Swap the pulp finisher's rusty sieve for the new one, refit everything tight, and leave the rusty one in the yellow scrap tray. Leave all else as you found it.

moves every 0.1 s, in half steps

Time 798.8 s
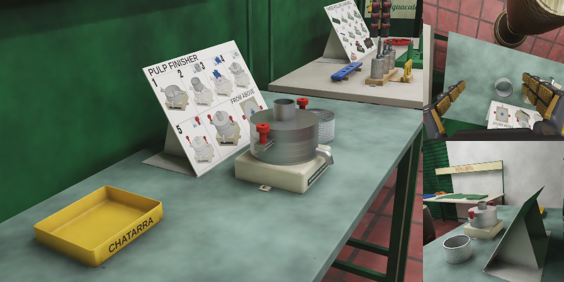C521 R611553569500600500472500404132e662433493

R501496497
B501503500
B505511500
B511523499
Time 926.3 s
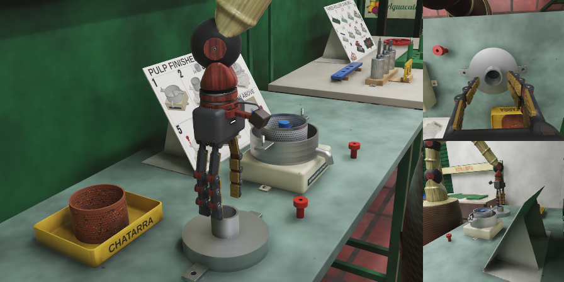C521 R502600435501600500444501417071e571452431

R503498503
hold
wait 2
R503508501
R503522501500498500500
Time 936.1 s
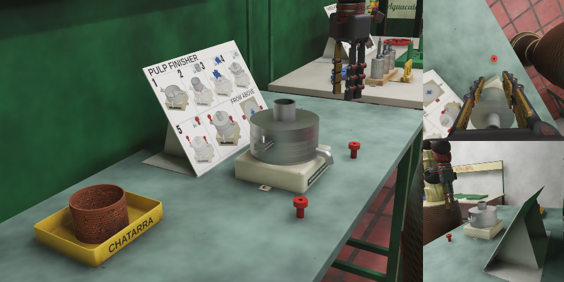C521 R581581526499600499549500413046e614439456

R560614519501428497500
R541612510503454497500
R524600503504476499500
R510576499502490499500
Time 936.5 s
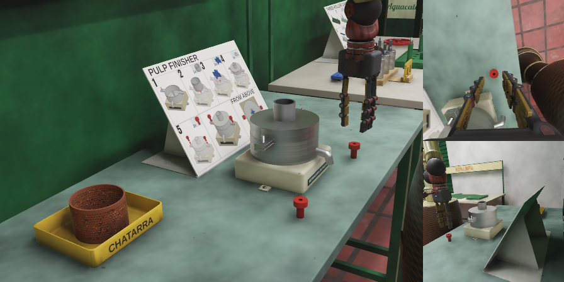C521 R588603529500600499572499430046e611447470

R503550497
R501524497
hold
hold
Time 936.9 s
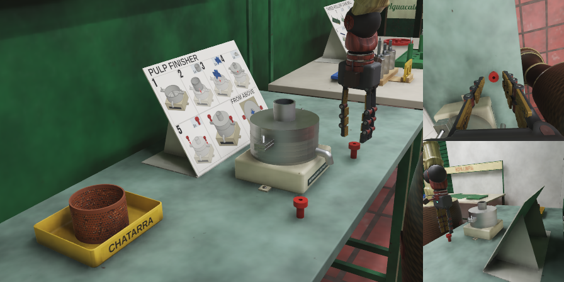C521 R588607529500600499572499431046e610451475

hold
R501506497503498501500
R499516498
R501526497500496500500
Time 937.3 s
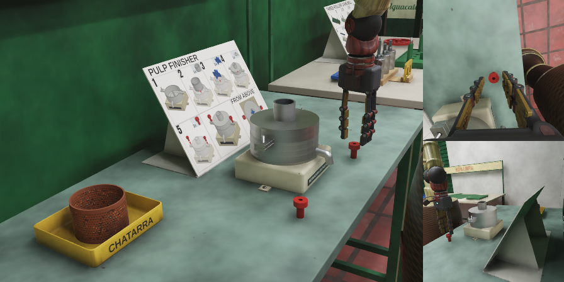C521 R588610529500600500573500432046e609452476

R501530497500496500473
R501526497
R501516497
hold
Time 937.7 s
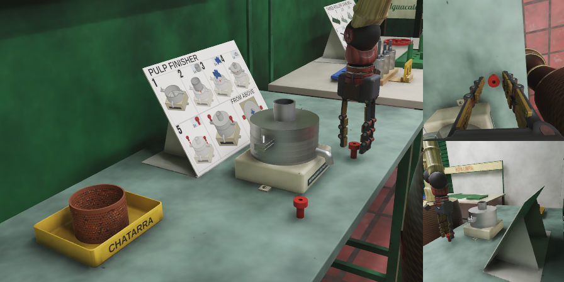C521 R588615528500600500574500433046e608455479

hold
hold
hold
hold
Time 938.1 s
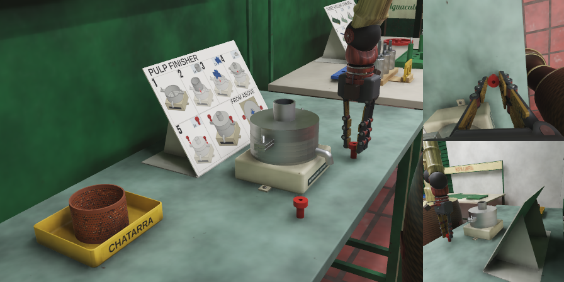C521 R588615528500600500574500433028e608455479

hold
hold
hold
R501482497
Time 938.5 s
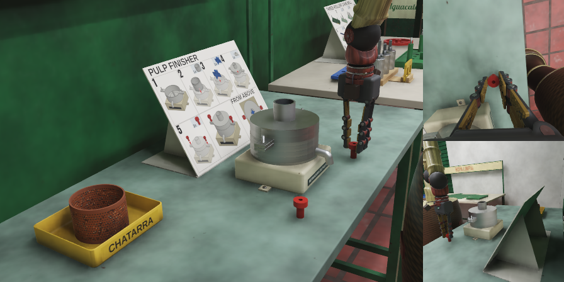C521 R588615529500600500574500433027e608455480

R499462498500498500500
R496430499500486500500
R487406498500468500500
R471386501499440498500
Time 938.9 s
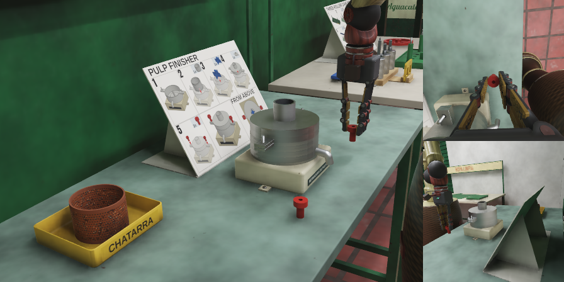C521 R587603529500600501581501441027e610448471

R455380504499416498500
R435388508497400499500
R419402509497398499500
R405422511498410501500
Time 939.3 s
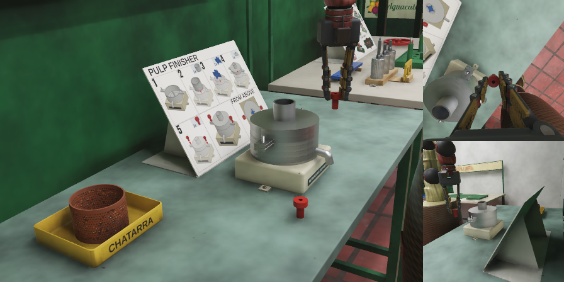C521 R572579531501600501600499510027e610441461

R399444511498428501500
R411476509498454501500
R431504507501476502500
R463524501
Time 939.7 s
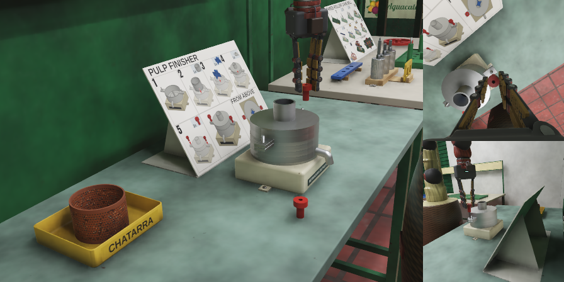C521 R556575533501600500593499537027e603443464

R487528500
R501520497
R503506497
R501498497500500500500
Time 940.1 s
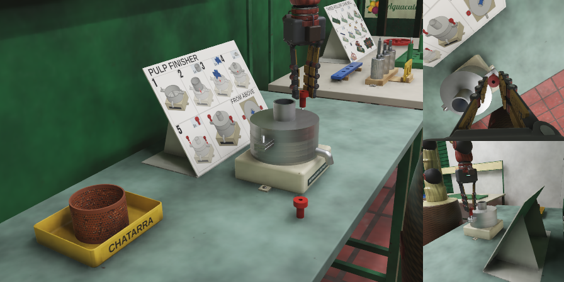C521 R555580533500600500593500538027e601444466

hold
hold
R501498497
R503500495
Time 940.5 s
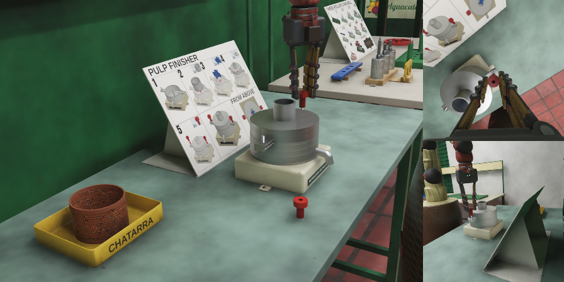C521 R554580533500600500593500538027e601444466

R503502495
R501504497
R501504497
R501504497
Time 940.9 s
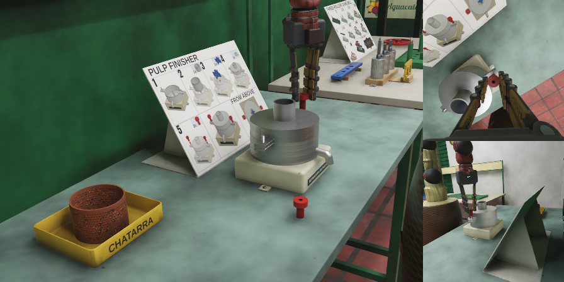C521 R555581533500600500593500538027e601445466

hold
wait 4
R503496497
hold
hold
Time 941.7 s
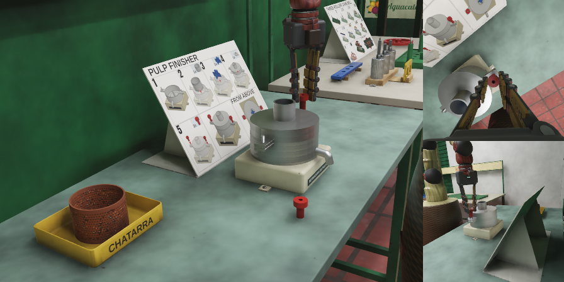C521 R555582533500600500593500538027e601445466

R503504495
R503510495500504500500
R503508497500530500500
R501502497498560501500
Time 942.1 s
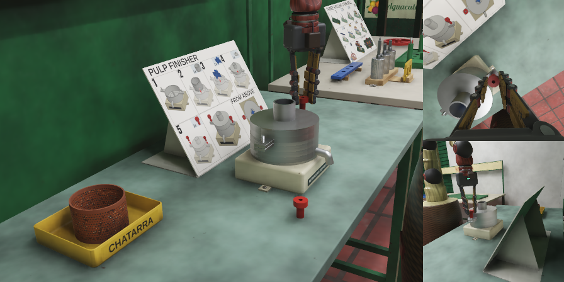C521 R555583533500600501594500535027e600445467

R503498495498588501500
R503498495500606500500
R503498495500616500500
R503498495498618501500
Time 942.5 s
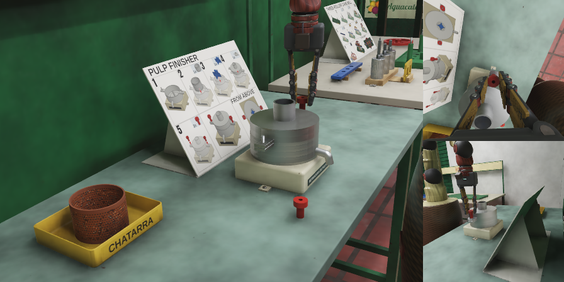C521 R555584533500600501592500461027e600445467

R503498495498616501500
R503498495498616501500
R503498495500618500500
R503498495501618502500
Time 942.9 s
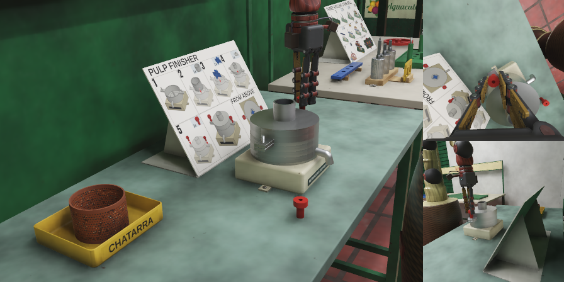C521 R555584533500600500534500406027e600446467

R501498497501616502500
R501498497501616502500
R501496497500616500500
R501496497500618500500
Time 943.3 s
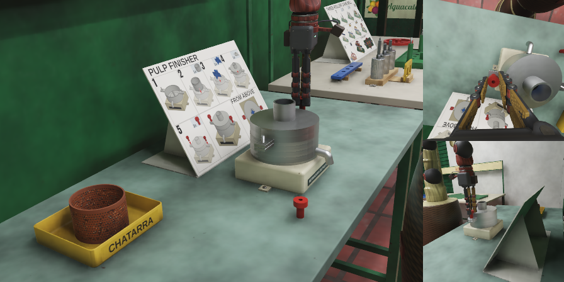C521 R555584533500600500454500411027e600446467

R501496497501618502500
R501496497501616502500
R501496497501616502500
R501496497501616502500
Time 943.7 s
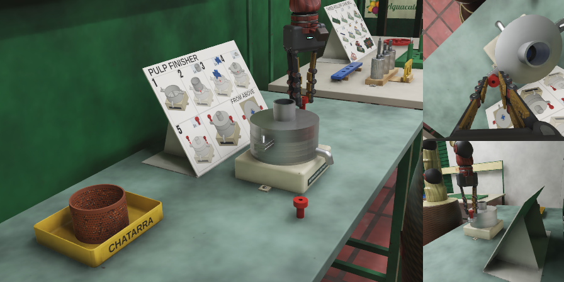C521 R555584533500600500403500475027e600446467

R501496497501616502500
R503496497501616502500
R503496497501618502500
R503496497501618502500
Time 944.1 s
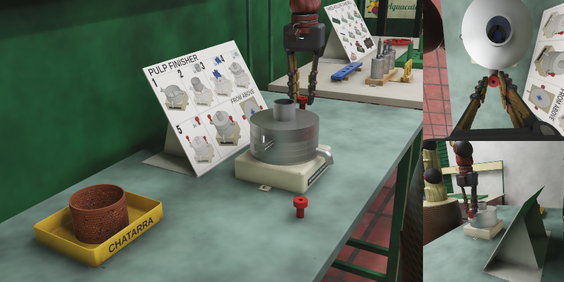C521 R555584533500600499416500554027e600446467

R503496497503616501500
R503496497502616499500
R503496497500616500500
R503496497500616500500
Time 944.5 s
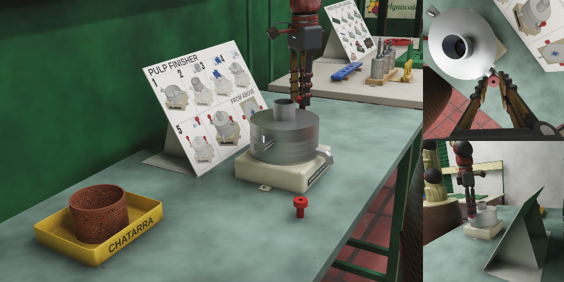C521 R555584533499600500483500599027e600446467

R503496497500616500500
R503496497500614500500
R503496497500594500500
R503496497500566500512
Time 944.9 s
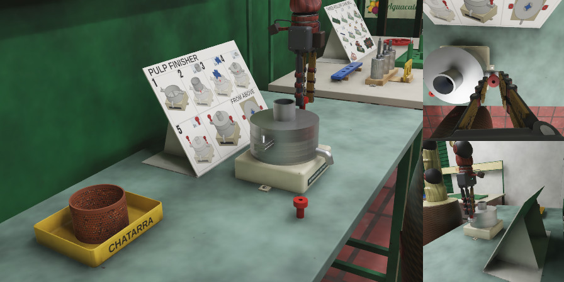C521 R555584533500600500557500583027e600446467

R503496495500536500500
hold
hold
hold
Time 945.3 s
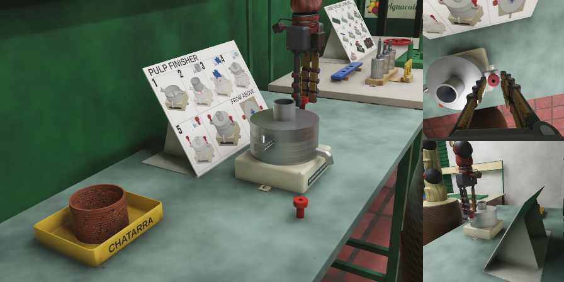C521 R555584532500600500569500572039e600445467

hold
R501496497500494500500
R501496497500460500500
R501496497500424500500
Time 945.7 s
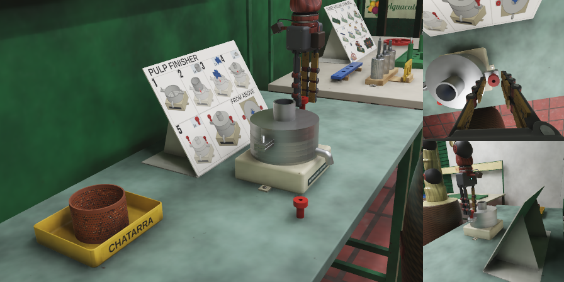C521 R555584532500600500561500579039e600446467

R501496497500398500500
R501496497500388500500
R501496497500384500500
R501498497502384499500
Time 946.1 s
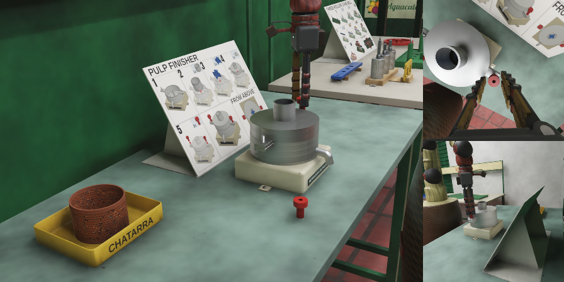C521 R555584532500600500489500599039e600446467

R501498497502384499500
R503496497500384500500
R503496497499384498500
R501496497499384498500
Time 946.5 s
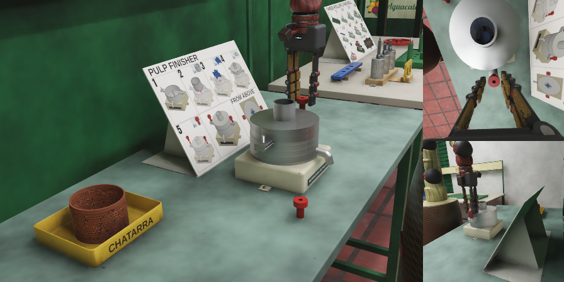C521 R555584532500600500419500559039e600446467

R501496497500384500500
R501496497500384500500
R501498497500382500500
R501498497500382500500
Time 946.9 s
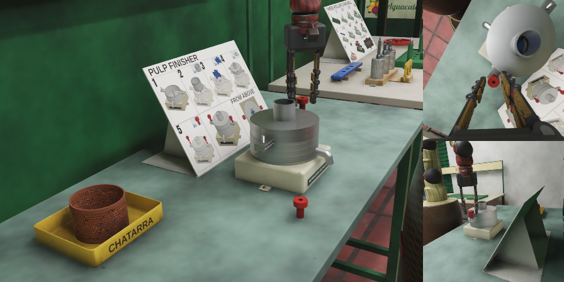C521 R555584532500600500400500491039e600446467

R501496497500384500500
R501496497500384500500
R501496497500384500500
R501496497502384499500
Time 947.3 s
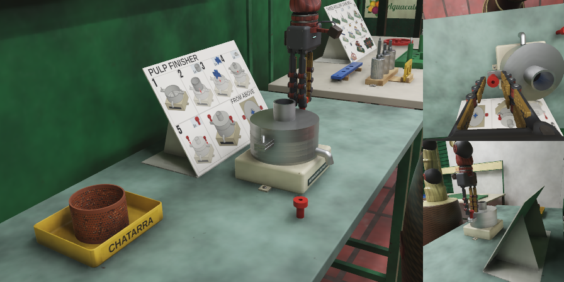C521 R555584532500600500448500414039e600446467

R501496497502384499500
R501496497500384500500
R501496497500384500500
R502498499500384500500
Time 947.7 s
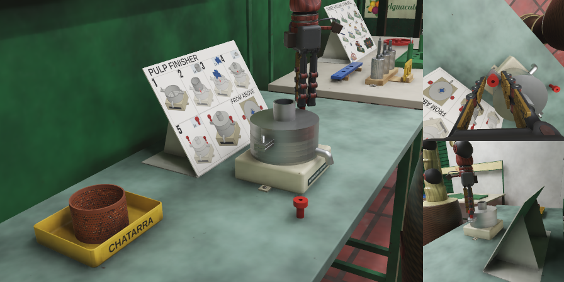C521 R555584532500600500528500404039e600446467

R501498497500382500500
R501496497500384500481
R501496497502394499500
R503496497502410499500
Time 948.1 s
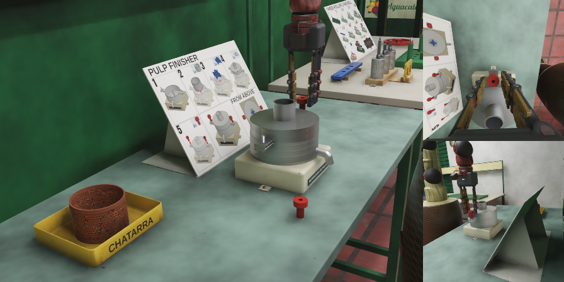C521 R555584533500600500589500454038e600446467

R503496495500446500500
R501496497500478500500
hold
hold
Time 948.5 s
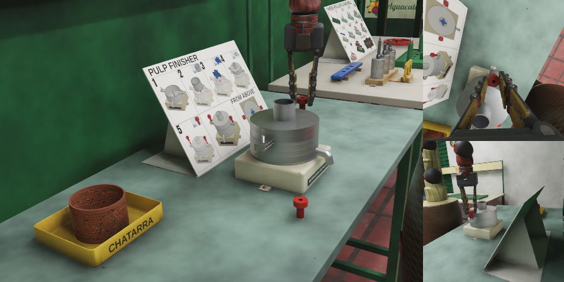C521 R554584533500600500597500478027e600446467

hold
R503496497500502500490
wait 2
R503496497500540500500
R503496497500580500500
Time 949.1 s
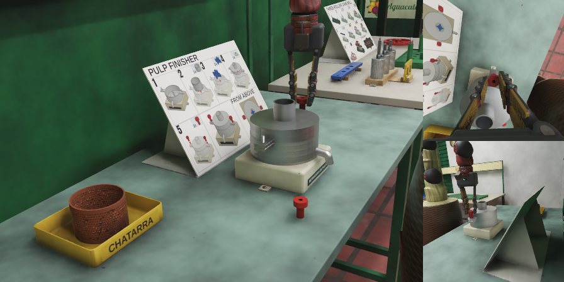C521 R554584533500600500592500461027e600446467

R503496497500606500500
R505496496500614500500
R505496494500618500500
R505496494501620502500
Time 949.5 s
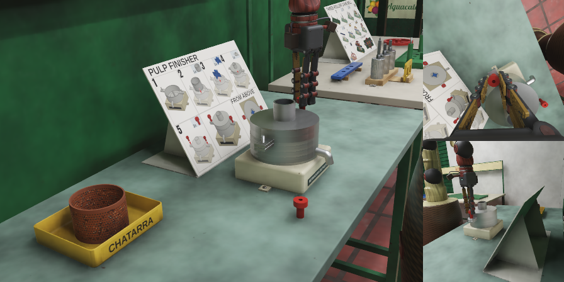C521 R554584533500600500537500407027e600446467

R505496494501620502500
R505496494501620502500
R505496494500620500500
R503496495500618500500
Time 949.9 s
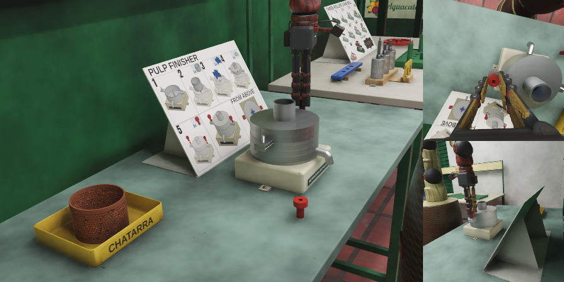C521 R555584533500600500456500410027e600446467

R503496495500618500500
R502496493500620500500
R502496493500620500500
R502496493500620500500
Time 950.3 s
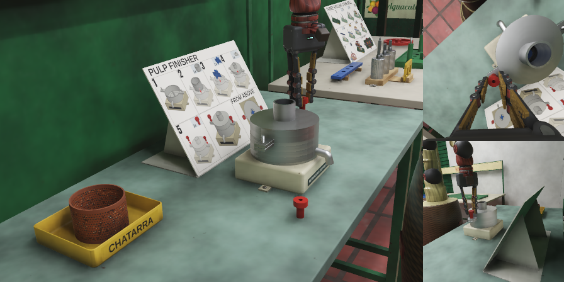C521 R555584533500600500408500462027e600446467

R502496493501618502500
R503496495501618502500
R501496496501620502500
R501496496499620503500
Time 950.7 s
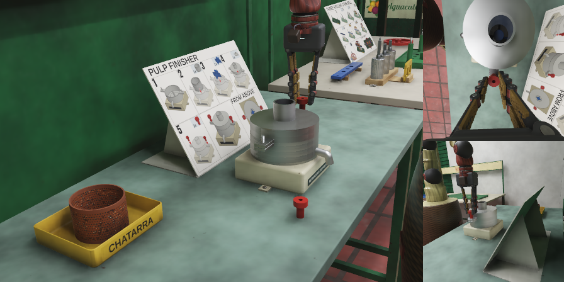C521 R555584533500600500414500552027e600446467

R501494496499620503500
R501494496501618502500
R501494496501618502500
R501494496501618502500
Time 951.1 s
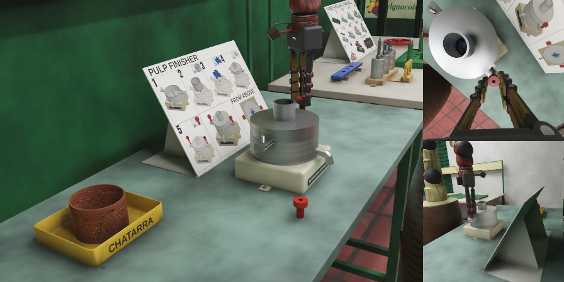C521 R555584532500600500480500598027e600446467

R501494496501620502500
R501494497501618502500
R501494497501608502500
R501494497501592502512
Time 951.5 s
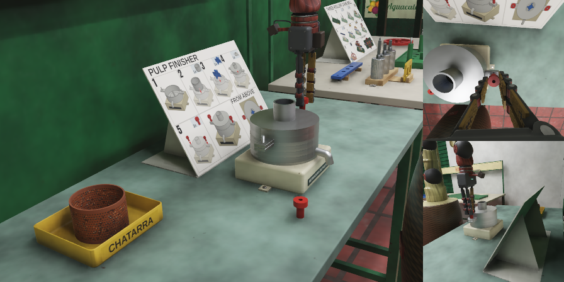C521 R555584532500600500555500583027e600446467

R501494497500556500500
R503494497500522500500
hold
hold
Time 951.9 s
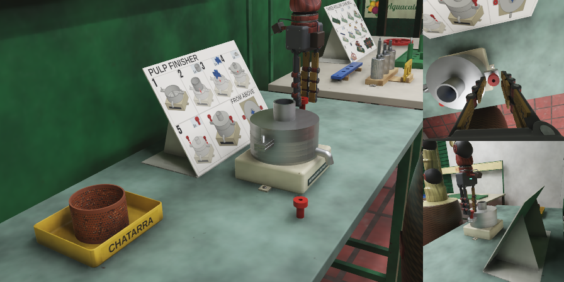C521 R555583532500600500569500573039e600446467

hold
R499498498500494500500
R499498498500462500500
R501496497502424499500
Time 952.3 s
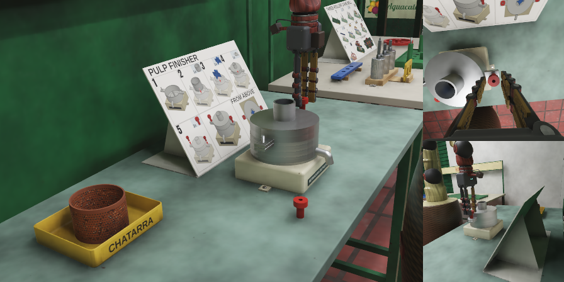C521 R555584532500600500555500583039e600446467

R501496497502398499500
R503496497500388500500
R501496497500384500500
R501496497500384500500
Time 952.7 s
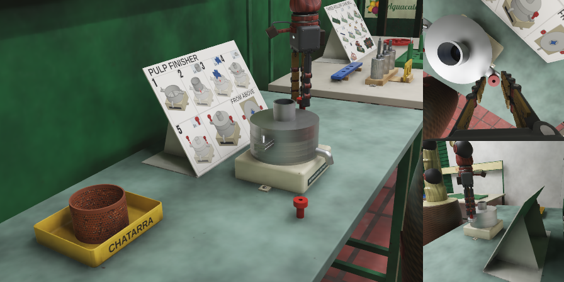C521 R555584532500600500489500599039e600446467

R501496497500384500500
R501496497500384500500
R501496497500382500500
R501498497500382500500
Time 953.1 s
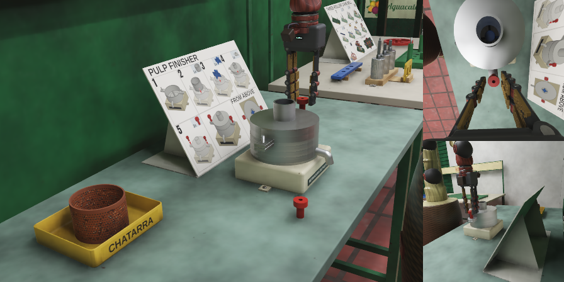C521 R555584532500600500413500550039e600446467

R503498497499384498500
R503496497499384498500
R501496497500384500500
R501496497500384500500
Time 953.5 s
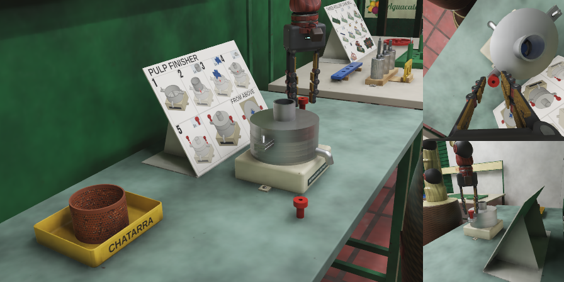C521 R555584532500600500404500470039e600446467

R501496497500384500500
R501496497500384500500
R501498497500384500500
R501498497500384500500
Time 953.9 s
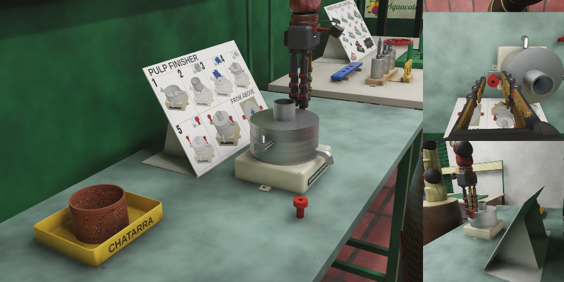C521 R555584532500600500457500410039e600446467

R501496497500382500500
R501496497502382499500
R501496497502384499500
R501496497500384500500
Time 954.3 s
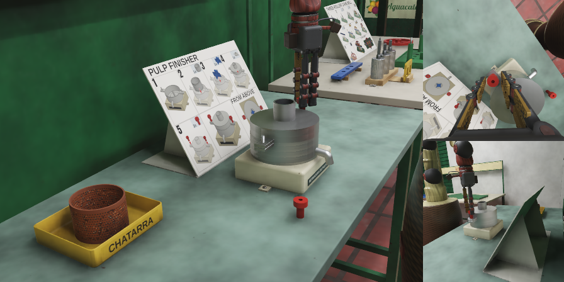C521 R555584532500600500538500408039e600446467

R501496497500384500500
R501498497500386500481
R501498497500394500500
R501496497500410500500
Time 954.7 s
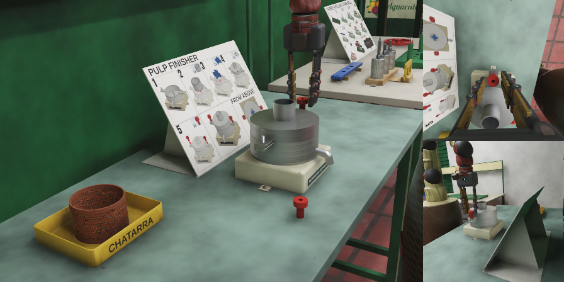C521 R555584532500600500589500454039e600446467

R501496497500444500500
hold
hold
hold
